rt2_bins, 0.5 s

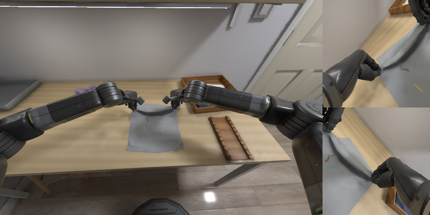R 594 -102 60, 10 0 -99, 96 26 10, 0, tips 15 38 125, 22 50 125, 3 48 126, -13 47 122, -28 49 109. L 593 114 59, 10 0 -100, -96 25 -9, 0, tips 15 -38 125, 21 -47 124, 4 -49 126, -12 -47 122, -28 -49 109. Base. Head -3 36. Camera 169 -5 496, 69 -4 -72, -5 -100 1

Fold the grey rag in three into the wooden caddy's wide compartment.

0 128 128 132 128 125 129 255 128 128 128 128 128 128 128 128 128 128 128 128 128 128 128 128 129 132 128 125 128 255 128 128 128 128 128 128 128 128 128 128 128 128 128 128 128 128 128 128 128 128
